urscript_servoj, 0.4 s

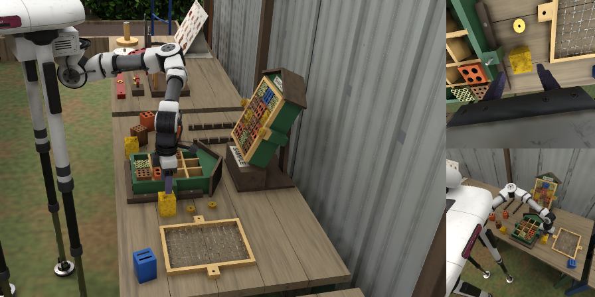R joints 30 103 101 97 78 77 -109, 351 -515 877, 0 1 -100, -28 -96 -1, 65. Torso joints 618. Base. Camera -198 -1605 1730, 49 71 -51, 84 -54 6
servoj([0.5303, 1.7993, 1.7710, 1.7000, 1.3565, 1.3514, -1.9006])
rq_move(104)
set_torso([0.618])
set_base([0.000, 0.000, 0.0000])

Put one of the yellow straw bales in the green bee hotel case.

servoj([0.5339, 1.7967, 1.7753, 1.6985, 1.3656, 1.3438, -1.9038])
set_base([0.000, 0.000, -0.0001])
